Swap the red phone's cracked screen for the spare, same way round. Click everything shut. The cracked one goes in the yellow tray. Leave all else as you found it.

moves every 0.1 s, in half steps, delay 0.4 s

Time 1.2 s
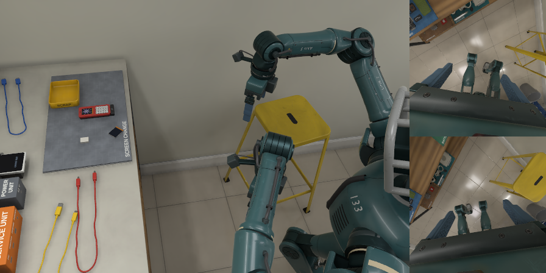C548 R552682446500600500545500589110e622640474 L551695374500600500545500589110e534651301

hold
B504500499
B513500495
B526501490
B539501485
B551501482
B558500479
B563500477
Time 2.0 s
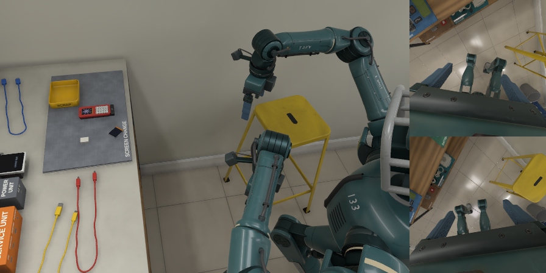C548 R549681450499600500546500589110e619640476 L547695377499600501546500589110e528651305

B564500476
B564501477
B559501478
B553501480
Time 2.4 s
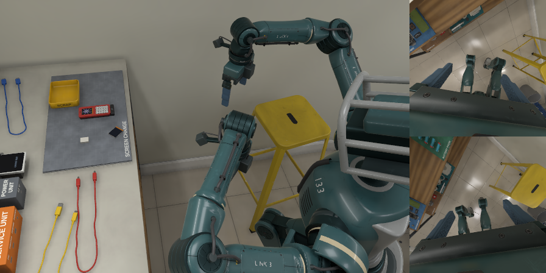C548 R533682466500600500552500586110e605640488 L527695393500600500551500586110e504651322

B542500484
B531500489
B518500494
hold
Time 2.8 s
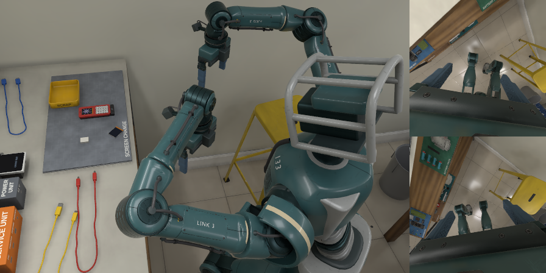C548 R517682484500600500557500582110e590640501 L506695412500600500557500582110e479651343

B500500499
B500500499
B502500499
B504501499
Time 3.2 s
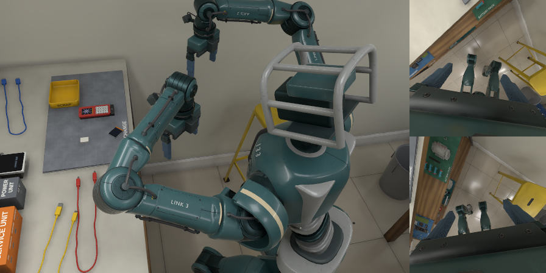C548 R512682491500600500559500581110e585640506 L499695419500600500559500581110e470651350

B505501498
B506500498
B507500498
B508500498
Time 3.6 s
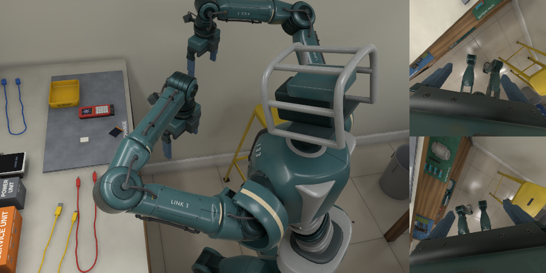C548 R512682491500600500559500581110e585640507 L499695420500600500559500581110e470651351

B508500497
B508500497
B509500496
B509500496
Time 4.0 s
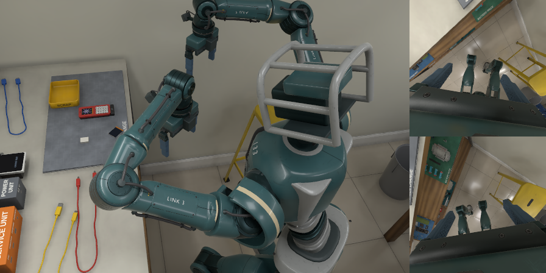C548 R511682493500600500560500580110e584640508 L497695422500600500559500580110e467651353

B510501496
B510501497
B511500496
B511500496
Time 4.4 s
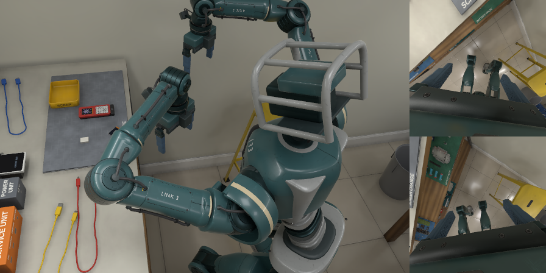C548 R509682496500600500560500580110e582640510 L494695425500600500560500580110e464651356

B511500496
B511500496
B511500496
B511501496
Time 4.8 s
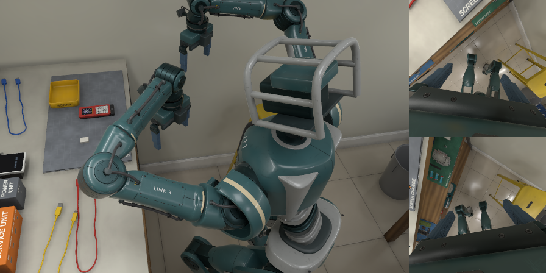C548 R506682500500600500561500579110e580640513 L491695428500600500561500579110e460651360

B511501496
B511500496
B510500496
B509500496
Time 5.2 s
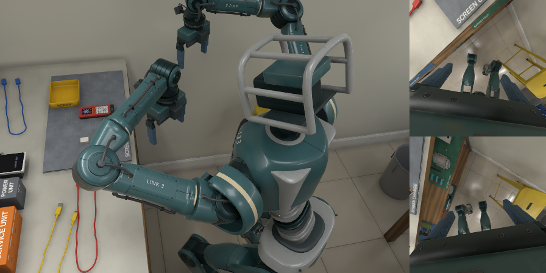C548 R504682503500600500562500578110e577640516 L487695432500600500562500578110e456651364

B509500497
B509500497
B508500497
B507500497
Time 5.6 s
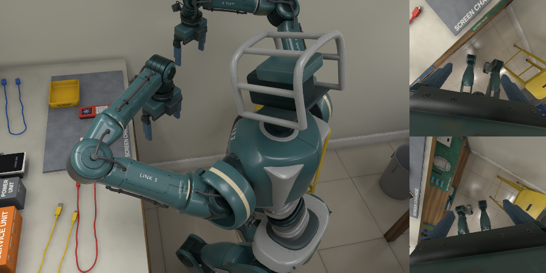C548 R501682507500600500563500577110e575640518 L484695436500600500563500578110e452651368

B506500498
B505501498
B505501498
B504500499
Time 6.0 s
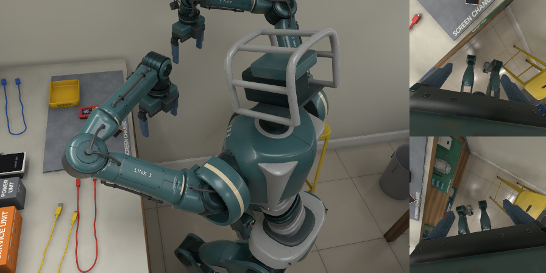C548 R499682509500600500564500577110e573640520 L482695439500600500564500577110e449651372

hold
B502500499
hold
hold
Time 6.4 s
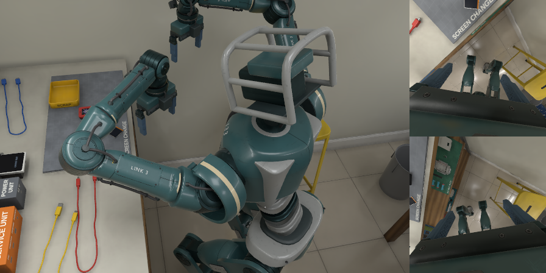C548 R498682511500600500564500577110e572640521 L480695440500600500564500577110e447651373

hold
hold
hold
hold
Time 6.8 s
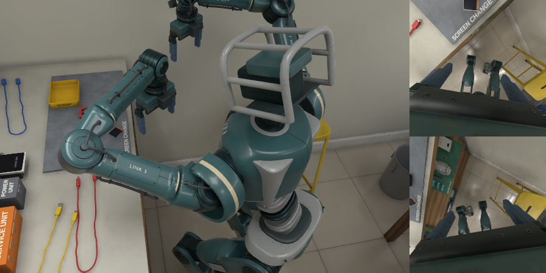C548 R498682511500600500564500577110e572640522 L480695441500600500564500577110e446651374

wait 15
B504503493
B511509478
B517515465
B518516463
B513511475
hold
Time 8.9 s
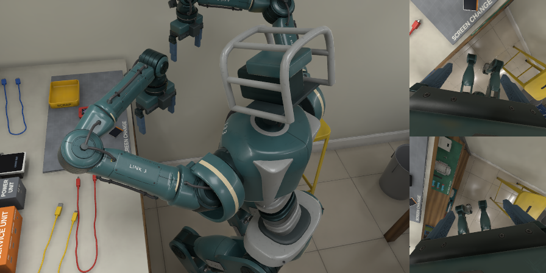C548 R498681512500600500565500576110e573640521 L479695442500600501565500576110e443651377

hold
hold
hold
hold
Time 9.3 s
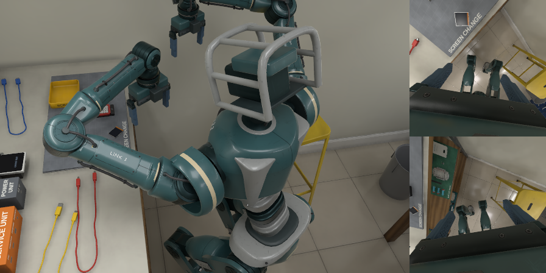C548 R499682518500600500572500570110e574640520 L473695449500600500572500570110e434651386

hold
R478510489506490505460 L478506513499486499460
R455522476513478512460 L453512526496474496460
R440528468517472517460 L440516532495466493460
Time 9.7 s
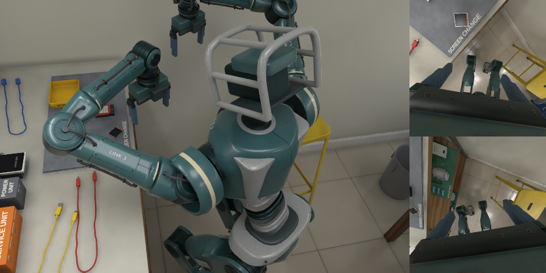C548 R499682517500600500572500570110e574640520 L474695449500600500572500570110e434651386

R438528467515470519460 L440516535497464495460
R440528465515470519464e474500493 L439516536497464495467
R437528466514472520500 L437516538497464495500
R435526464513472522500 L437518538498462493500
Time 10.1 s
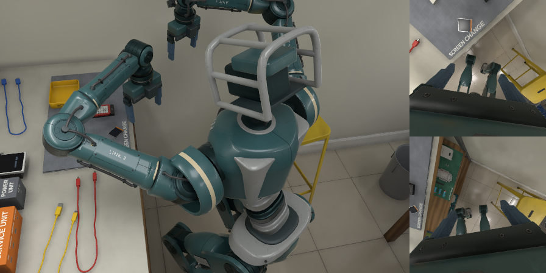C548 R491685513492599507562500578090e570641520 L466697453503600498560500580092e433653387

R437526463511470523500 L439516536498462493500e500508516
R437526463511470523500 L437516538498462493500
R437526463509470524500 L437516538500464494500
R438528461506470524500 L437518538500464494500
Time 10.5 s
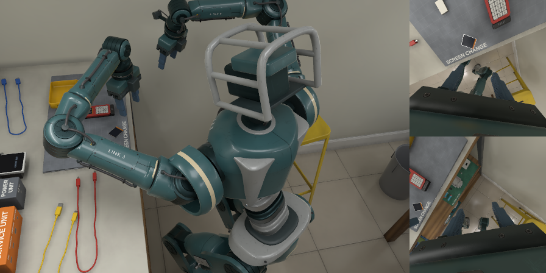C548 R478691506475596513544499590055e565642519 L453701461508600497536500593059e432656390

R438526461506470524500e475518502 L439518536498464493500
R437526460504470525500e473518500 L440520538501464493500
R437526460503472524500 L444526536501464493500
R438528459500472524500 L458538527501466493500
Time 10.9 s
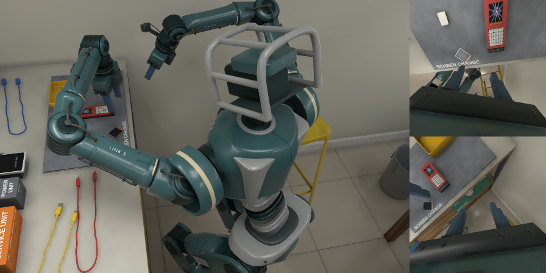C548 R465697497457589512524499597054e559646519 L439705469514599499509500600059e432659394

R439528460499470526500 L478542516501472496500
R441530458499470526500 L492528506501484499500
R445532462497472524500
R460538473496474523500 L500500500
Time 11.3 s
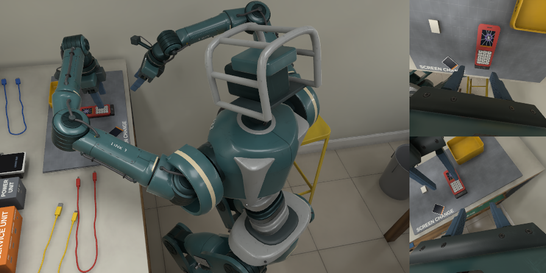C548 R452703488440580503503499600054e553651519 L428710475520598503483501599059e432663400

R478542483496476520500
R493530493
R499512499499496504500
hold
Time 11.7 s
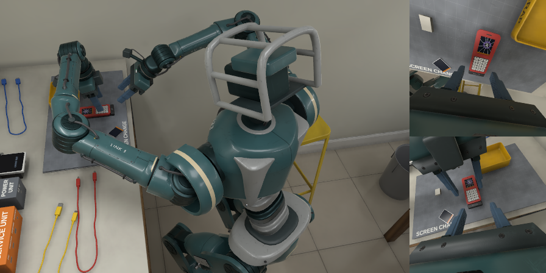C548 R441710480428568487482500598054e547661521 L427714476520598505476500597059e431665400

hold
hold
hold
R487518494499502501500 L500522503
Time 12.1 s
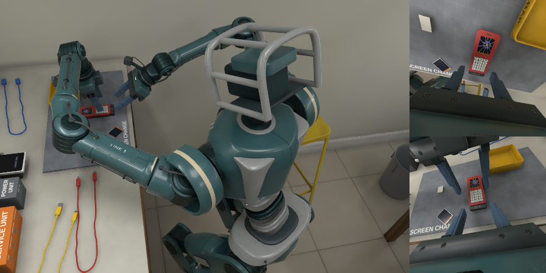C548 R440713479426564482476500597054e547665523 L427714476520598505476500597059e431665400

R474534487499502504500 L502544507500502500500
R472542489499502504500 L500548506e499512501
R481532497499502504500 L500536503501502501500
R493516499 L500518500
L500508500500500500500
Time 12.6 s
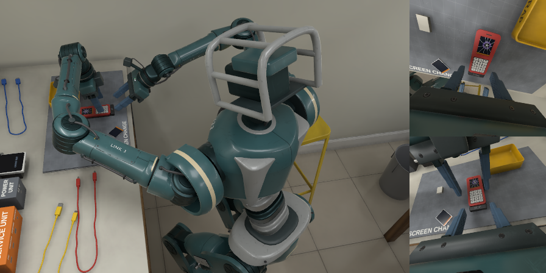C548 R437717478425563482477500597054e545668522 L427718477520598505477500597059e431667400

R500500500
hold
R500500500500500500460 L500500500500500500460
R500500500500500500460 L499500499500500500460
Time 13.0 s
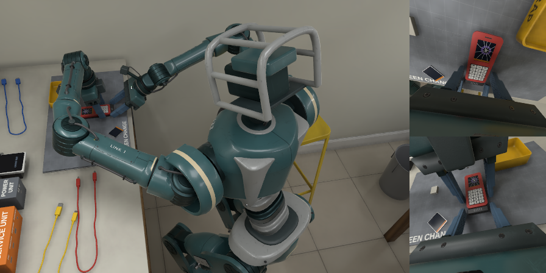C548 R435721477423562482477500597054e542671521 L427723477520598505477500597059e431668400

R500500500499500501460 L500500500500500500460
R500500500499500501490 L500500500500500500490
R500500500500500500490 L500500500500500500490
R500500500500500500490 L500500500500500500490
